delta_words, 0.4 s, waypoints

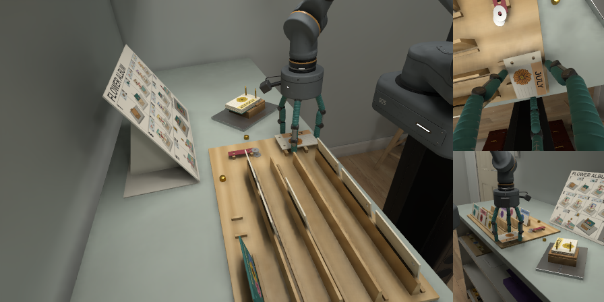R 161 434 652, 0 100 0, -62 0 78, 95. Camera 461, -5 58 82, 100 9 0

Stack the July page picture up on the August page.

R left 1 up 1 near 1 tipaway 0 close 19
